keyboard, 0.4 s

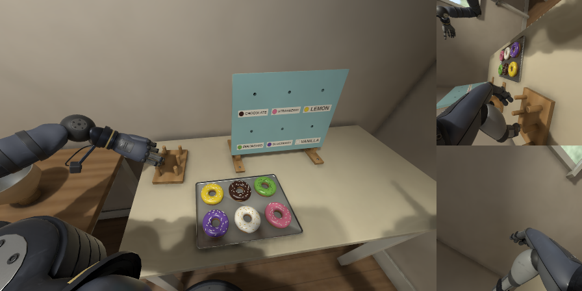R 563 61 128, 39 1 92, 92 3 -39, 96, tips 15 -12 123, 21 106 124, 4 106 125, -13 107 122, -28 104 102. L -236 414 388, 23 82 52, -91 0 41, 46, tips 15 -16 124, 24 -77 126, 6 -77 125, -10 -40 67, -21 -39 60. Head 24 42. Camera 533, 0 67 74, 100 0 0

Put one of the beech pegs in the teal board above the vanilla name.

L> a2 f20 s1 i8 e2 l4
